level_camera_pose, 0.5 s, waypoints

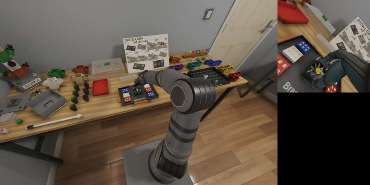R -8 544 532, 0 100 0, -28 0 96, 61, tips 12 3 104, 18 76 105, 3 76 105. Base. Camera 603, 0 74 67, 100 0 0
R498636383500600500472500596061t500500500i500500500m500500500 B500500500

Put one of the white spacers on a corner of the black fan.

R498622383500600500472500596080t500490500i500510500m500510500
